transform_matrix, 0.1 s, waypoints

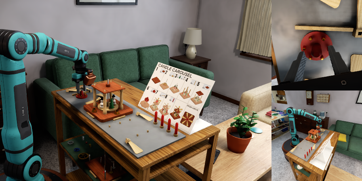R 538 266 56, 0 -1 -100, 97 24 0, 46. Base. Camera -205 -1133 675, 61 70 -36, 77 -64 4
matrix: -0.235 0.972 0.002 0.538 0.972 0.235 -0.007 0.266 -0.007 0.000 -1.000 0.056; gripper: 0.046
base: 0.000 0.000 0.000

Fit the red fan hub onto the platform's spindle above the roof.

matrix: -0.226 0.974 0.001 0.538 0.974 0.226 0.002 0.265 0.001 0.001 -1.000 0.046
